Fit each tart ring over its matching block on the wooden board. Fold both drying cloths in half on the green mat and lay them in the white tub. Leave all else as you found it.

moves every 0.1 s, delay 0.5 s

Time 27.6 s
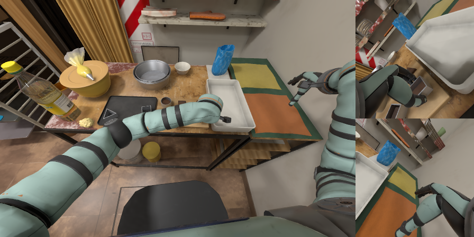C556 R605577331506599515537483591081t513490603i518589604m503590605e614594260 L527615331499600500494500400034t513484605i517438605m503438605e453584292

L497477499t500502500i500498500m501498500
L485472501500499500500t500508500i500492500m501492500
L470474504500497500500e477488510
L459484506500495500500e464486511
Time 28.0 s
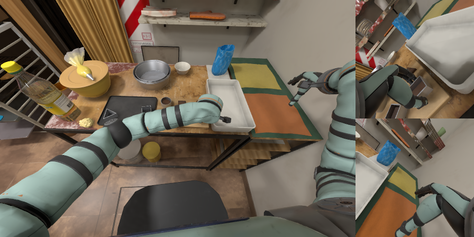C556 R605577331506599515537483591081t513490603i518589604m503590605e614594260 L527615331499600500494500400042t513488605i517433605m503433605e453584292

L452493507500495500500e460495504
L449498508499495500500e460502498
L449499508499494500500
L450499507500494501500
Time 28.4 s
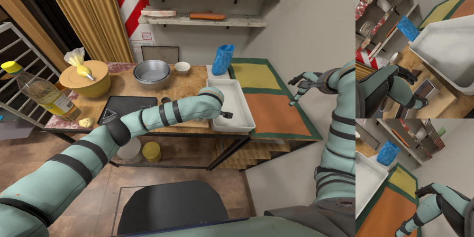C556 R605577331506599515537483591081t513490603i518589604m503590605e614594260 L524607331499600500495500400047t513491605i517431606m503431605e451582293

L450499507500495501500
L449499508500495501500
L449500508500494500500
L451501507499494500500
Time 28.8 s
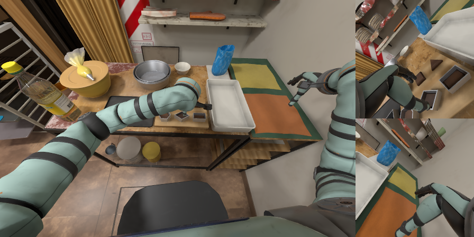C556 R605577331506599515537483591081t513490603i518589604m503590605e614594260 L505603335500600500502500400058t513496605i517426605m504425605e434580295

L455504506499495501500
L469512504500497501500
L485517502
L495511500
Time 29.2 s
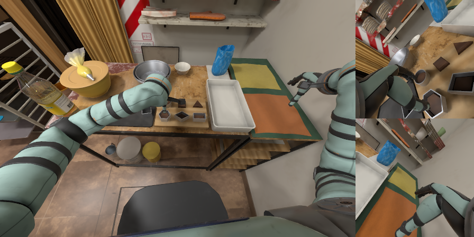C556 R605577331506599515537483591081t513490603i518589604m503590605e614594260 L480603339500600501511501401058t513496605i517426605m504425605e413581290

hold
hold
hold
L499507499
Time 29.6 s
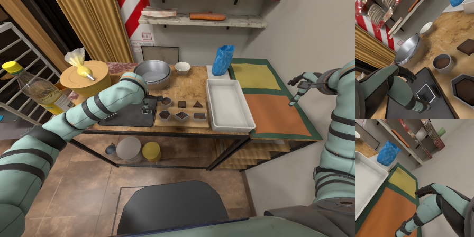C556 R605577331506599515537483591081t513490603i518589604m503590605e615594260 L464606342500600500517500401058t513496605i517426605m504425605e404582285

L499515499
L499517499
L499516499t500498500i500502500m500503500
L499511499t500493500i500508500m500508500
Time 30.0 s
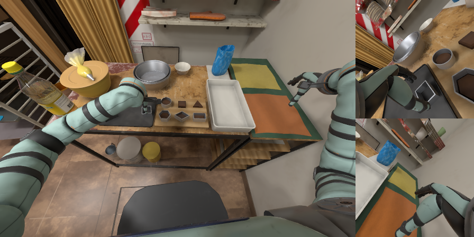C556 R605577331506599515537483591081t513490603i518589604m503590605e614594260 L463610342499600500517500401058t513496605i517426605m504425605e403584284

L499504499t500489500i500511500m500512500
Lt499490500i500511500m500510500
Lt499497500i500505500m500505500
Li500501500m500500499
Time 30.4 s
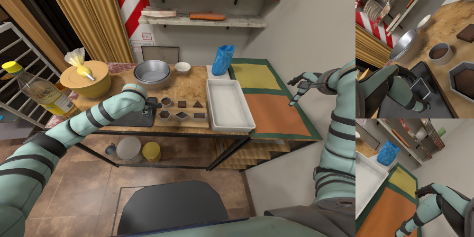C556 R605577331506599515537483591081t513490603i518589604m503590605e614594260 L463617342499600500517500401057t513496605i517426605m504426605e404587282

Lt501492499i500503499m500501499
L500497499t501487498i500506499m500503499
L500486499i500507499
L502473499t501487498i500509499m500506499
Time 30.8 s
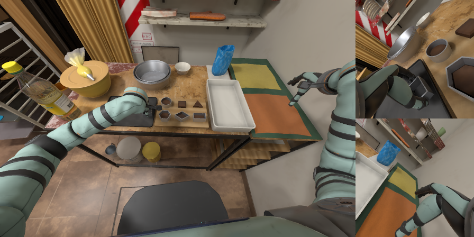C556 R605577331506599515537483591081t513490603i518589604m503590605e614594260 L463619342499600500517500401042t513490605i517435606m504435606e404588281

L513466502500501500500
L527464506500504500500
L540476509500506500500
L549490510500507500500
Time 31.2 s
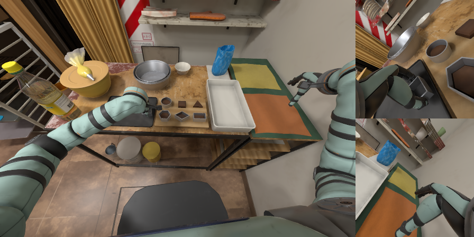C556 R605577331506599515537483591081t513490603i518589604m503590605e614594260 L463618342499600500517500401042t513489605i518434605m504434605e404587281

L553496511500507500500
L553499511501507499500
L551500510501508499500
L546503509501507499500
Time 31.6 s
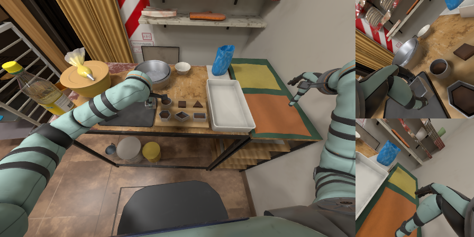C556 R605577331507599515537483591081t513490603i518589604m503590605e615594260 L472604345500600500513500401041t513489604i518435605m504435605e409582288

L531510506501505499500
L515516503
L505512501
hold
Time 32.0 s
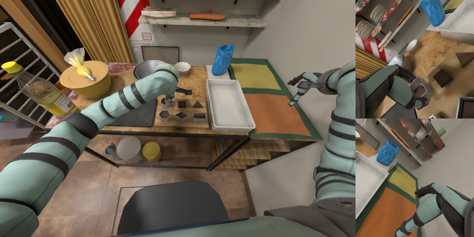C556 R605577331507599515537483591081t513490603i518589604m503590605e614594260 L495603350499600499502499400041t513489604i518435605m504435605e427578295

L499499498
hold
L499499499
L500505501
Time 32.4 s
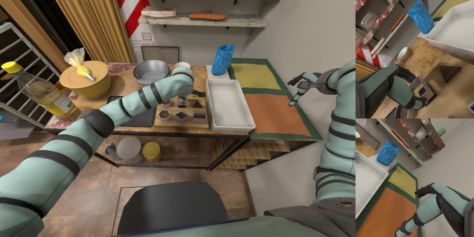C556 R605577331506599515537483591081t513490603i518589604m503590605e614594260 L507609353499600499496499400041t513489604i518435605m504435605e439577297

L500510502
L500511500
L500511499t501490499i500507499m500504499
L499507499t501496500i500502500m500501500
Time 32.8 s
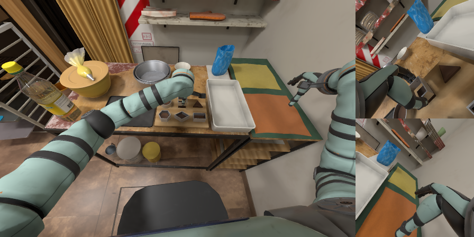C556 R605577331506599515537483591081t513490603i518589604m503590605e614594260 L507609353500600500496500400041t513489604i518435605m504435605e440578296

L499503499t501500500i500499500m500499500
Lt501501500i500498500m500498500
Lt500501500i500498500m500498500
Lt500502500i500497500m500497500
